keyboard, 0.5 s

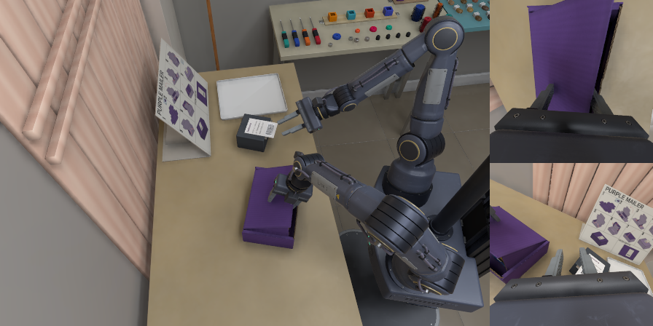R 82 938 796, -89 43 -15, -33 -41 85, 32. L 66 1017 552, -30 95 5, 94 30 -17, 68. Base. Camera 1928, -4 82 57, 100 5 0

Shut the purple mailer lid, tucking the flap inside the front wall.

R> d8 f31 s8 i7 q4 j4 L> d22 f2 s3 k1 l4 z28
